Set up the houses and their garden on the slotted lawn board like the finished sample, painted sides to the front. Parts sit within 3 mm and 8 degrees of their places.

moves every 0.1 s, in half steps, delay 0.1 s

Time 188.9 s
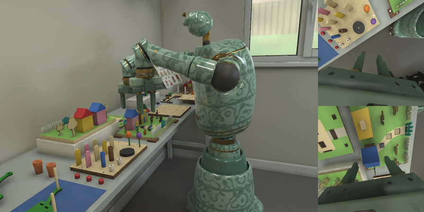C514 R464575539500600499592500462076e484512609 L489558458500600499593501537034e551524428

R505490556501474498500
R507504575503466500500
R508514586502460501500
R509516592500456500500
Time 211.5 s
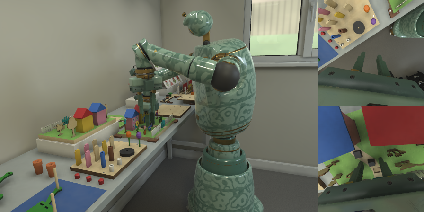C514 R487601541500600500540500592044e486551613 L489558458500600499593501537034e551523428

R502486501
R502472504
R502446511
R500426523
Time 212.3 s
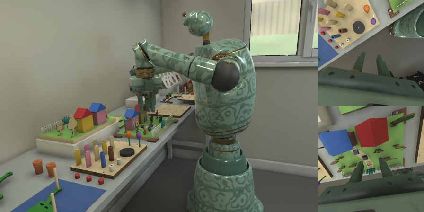C514 R487580551500600499540501592044e482536621 L489558458500600499593501537034e551523428

R502454601501502498500e507466600
R503462607501502498500e517472605
R502470611e527478608
R500474610501502498500e535484606
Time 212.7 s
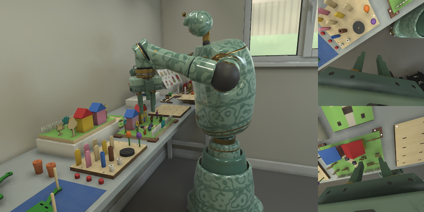C514 R487571573499600499541502591044e483529642 L489558458500600499593500537034e551524428

R502478611e545488603
R502480611503502500500e555488603
R502480611503504500500e563490599
R502480611
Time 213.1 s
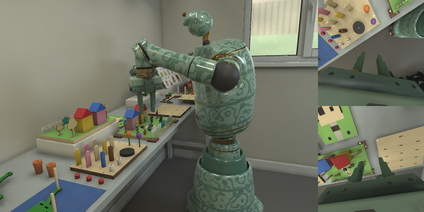C514 R487566596499600499543501590044e493526664 L489558458500600499593501537034e552523428

R501480613501502498500
R501478613
R503480612501502498500
R502480611
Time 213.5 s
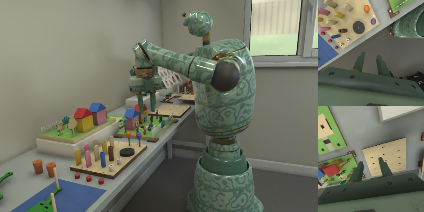C514 R487561620500600499544501590044e509525684 L489558458500600499593501537034e551524428

R502480611502502501500
R501480613502504501500
R501480613
R501480613501502498500
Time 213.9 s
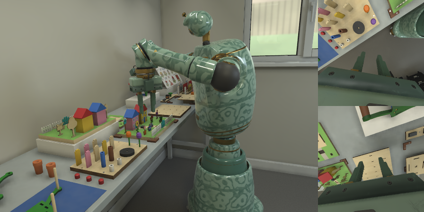C514 R487557643499600499546501589044e529524696 L489558458500600499593501537034e551524428

R501480613
R502480611503502500500
R503480612
R502480614502502501500
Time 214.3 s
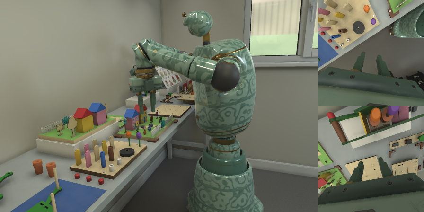C514 R487553666500600499547501588044e544523700 L489558458500600499593501537034e551524428

R501480613500504500500
R502480611
R501480613503502500500
R502484614503502500500
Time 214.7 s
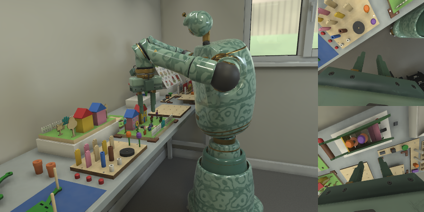C514 R487548690500600499548501588044e552522701 L489558458500600499593501537034e551524428

R503492612e504488498
R502502611502502501500e498486499
R501518603
R500532590503502500500
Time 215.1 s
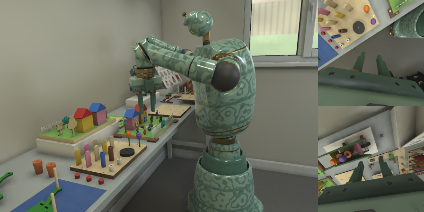C514 R487548713500600499549501587044e553520701 L489558458500600499593501537034e551523428

R500548577503502500500
R501564566
R502582551502502501500
R501596536
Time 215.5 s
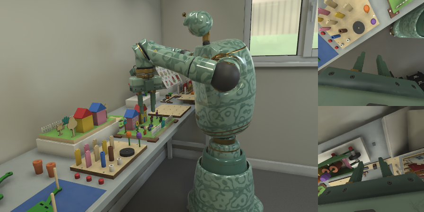C514 R487559728500600499550501586044e551522701 L489558458500600499593501537034e551524428

R502604521
R502606511
R501596506
R500584503
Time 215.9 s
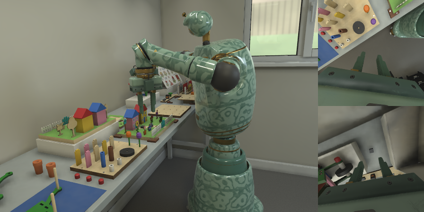C514 R487581732500600499551501586044e552523701 L489558458500600499593501537034e551524428

R502566501
R502548501
R500532500
R500520500
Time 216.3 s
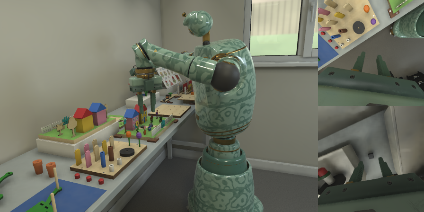C514 R487594733500600500551501586044e551524701 L489558458500600499593501537034e551524428

R500510500
R503506500
hold
hold
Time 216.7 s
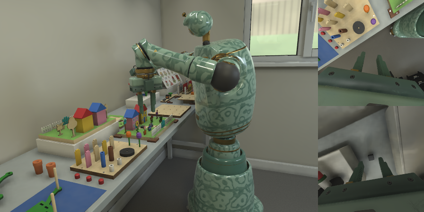C514 R487597732499600500551500586044e550525701 L489558458500600499593501537034e551524428

R500500500
R500508500500494500500
R502518501500488500500
R502528501500490500500
R500530500500494500500
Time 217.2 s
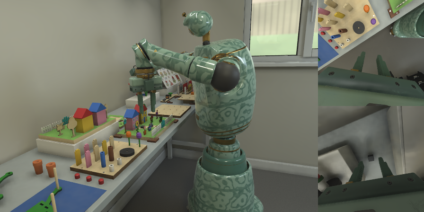C514 R487599733500600500547500588044e549525701 L489558458500600499593501537034e551524428

R501526498500496500500
R502518501
R500510500
hold
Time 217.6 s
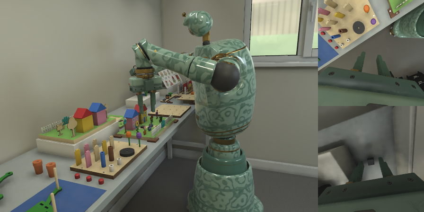C514 R487604733500600500544500590044e548526701 L489558458500600499593501537034e551524428

R501502498
hold
hold
hold
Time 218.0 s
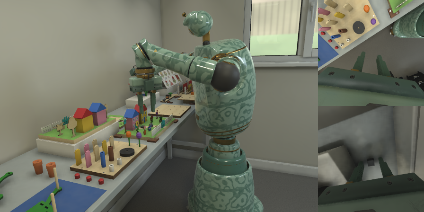C514 R487605732500600500544500590044e548526701 L489558458500600499593501537034e551524428

R500498500500500500465
hold
hold
hold
R500492500
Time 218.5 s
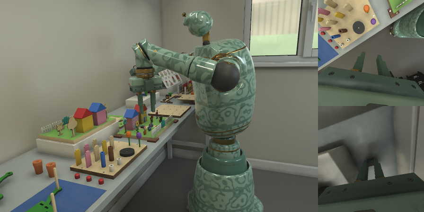C514 R487605733500600500544500590017e548526701 L489558458500600499593501537034e551524428

R500478500
R502454501
R502428501
R503406500
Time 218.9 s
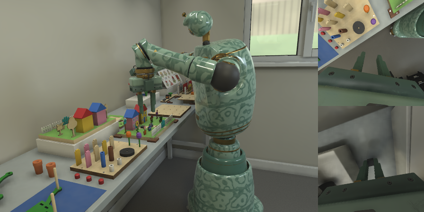C514 R487600733499600500544500590017e549525701 L489558458500600499593501537034e551524428

R503394500
R503390500
R502392494e502498501
R502398484e497502500
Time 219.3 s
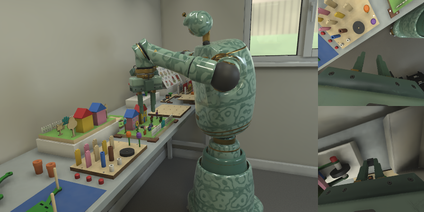C514 R487579733499600500544500590017e553522702 L489558458500600499593501537034e551524428

R502406474
R503420462
R501432448501498498500
R503446432
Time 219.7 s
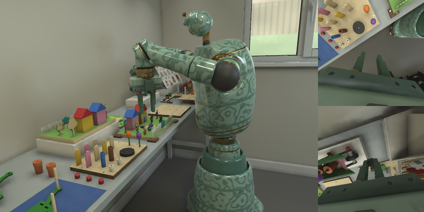C514 R487559727499600500544500590017e553522702 L489558458500600499593501537034e551524428

R504456418
R505470406
R505482396
R505496389
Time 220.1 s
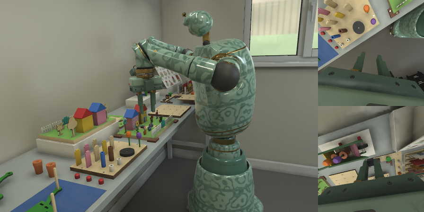C514 R488549711499600501544499590017e555520702 L489558458500600499593501537034e551524428

R505506386
R506512385496498499500
R505518386
R505524386
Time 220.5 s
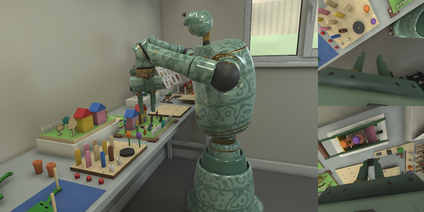C514 R489549688499600501543499590017e556518701 L489558458500600499593501537034e551524428

R505528386
R505530386
R505530386498498499500
R505530386
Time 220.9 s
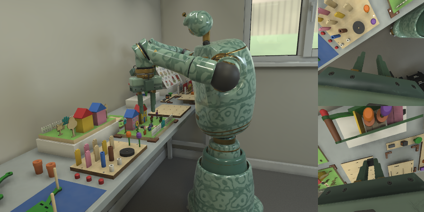C514 R490555664500600501543500590017e549520701 L489558458500600499593501537034e551524428

R504532388e418534483
R507530388
R507528388
R505530389497498500500
